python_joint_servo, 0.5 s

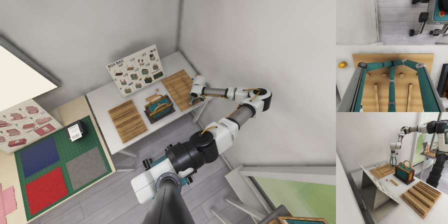R joints 48 85 -80 117 70 -63 -23, 381 -480 13, 0 0 -100, 50 87 0, 6, tips 0 -8 198, 9 5 198, -8 4 198. Torso joints 436. Base. Camera 27 -39 1129, 31 -18 -93, -50 -87 0
arm.servo_j([0.829, 1.486, -1.403, 2.046, 1.220, -1.096, -0.407])
arm.gripper.move(0.006)
arm.move_thumb(0.000, -0.008, 0.198)
arm.move_index(0.009, 0.005, 0.198)
arm.move_middle(-0.008, 0.004, 0.198)
torso.move(0.436)
base.move(0.000, 0.000, 0.000)

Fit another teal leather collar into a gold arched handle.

arm.servo_j([0.907, 1.516, -1.308, 2.209, 1.286, -1.271, -0.316])
arm.gripper.move(0.000)
arm.move_thumb(0.000, -0.003, 0.196)
arm.move_index(0.002, 0.001, 0.196)
arm.move_middle(0.000, 0.001, 0.195)
